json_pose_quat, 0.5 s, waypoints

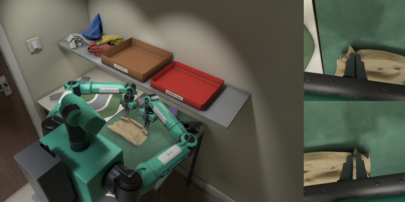R 558 36 832, -26 1 -97, 0 -100 -1, 8. L 562 213 830, -26 0 -97, 0 -100 0, 2. Base. Camera -263 -590 1960, 61 44 -66, 60 -80 3
{"right": {"position": [0.558, 0.036, 0.832], "rotation": [0.004, -0.991, 0.002, 0.131], "gripper": 0.008}, "left": {"position": [0.562, 0.213, 0.830], "rotation": [0.000, 0.992, 0.002, -0.129], "gripper": 0.002}, "base": [0.000, 0.000, 0.000]}

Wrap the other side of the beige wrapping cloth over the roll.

{"right": {"position": [0.506, 0.037, 0.850], "rotation": [0.004, -0.997, 0.001, 0.078], "gripper": 0.007}, "left": {"position": [0.511, 0.213, 0.849], "rotation": [-0.001, 0.997, 0.002, -0.076], "gripper": 0.000}}
